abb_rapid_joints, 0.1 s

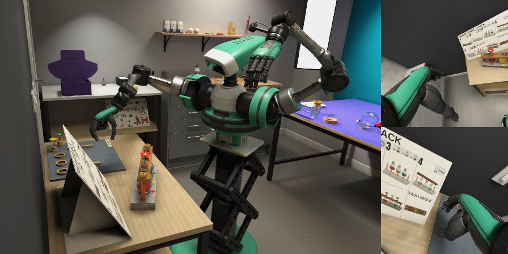R joints 123 58 -113 105 -113 71 -91, 579 -261 182, 11 16 -98, 83 -55 0, 47, tips 15 15 125, 24 78 125, 6 78 125, -10 40 66, -21 39 59. L joints 19 125 34 101 121 -88 28, 370 304 486, 0 0 -100, -100 0 0, 96, tips 15 12 123, 21 -106 124, 4 -106 125, -13 -107 122, -28 -104 102. Torso joints 254. Base. Camera 1289 770 656, -74 -59 -32, -64 77 5
T_ROB_R: MoveAbsJ [123.1,57.8,-112.7,105.1,-112.6,71.2,-91.3], vmax, fine, tool0;
T_ROB_R: g_MoveTo 47.4;
T_ROB_R: Set_thumb [14.7,15.4,124.7];
T_ROB_R: Set_index [23.9,77.8,125.4];
T_ROB_R: Set_middle [6.0,77.9,125.0];
T_ROB_R: Set_ring [-9.6,40.0,65.5];
T_ROB_R: Set_little [-21.1,38.9,59.4];
T_ROB_L: MoveAbsJ [18.7,124.6,34.4,101.0,121.4,-88.4,28.2], vmax, fine, tool0;
T_ROB_L: g_MoveTo 96.0;
T_ROB_L: Set_thumb [15.0,12.0,123.1];
T_ROB_L: Set_index [21.1,-105.7,124.2];
T_ROB_L: Set_middle [4.0,-106.2,125.3];
T_ROB_L: Set_ring [-12.6,-106.9,121.5];
T_ROB_L: Set_little [-28.2,-104.4,102.2];
Set_torso [254.0];
Set_base [0.0,0.0,0.0];

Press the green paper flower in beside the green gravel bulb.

T_ROB_R: MoveAbsJ [124.0,62.8,-115.3,104.0,-114.2,71.2,-91.3], vmax, fine, tool0;
T_ROB_R: g_MoveTo 47.3;
T_ROB_R: Set_thumb [14.8,15.5,124.7];
T_ROB_R: Set_index [24.3,77.5,125.4];
T_ROB_R: Set_middle [5.9,78.0,125.0];
T_ROB_R: Set_ring [-9.6,40.1,65.7];
T_ROB_R: Set_little [-21.1,39.5,58.6];
T_ROB_L: MoveAbsJ [18.7,124.6,34.4,101.0,121.4,-88.5,28.2], vmax, fine, tool0;
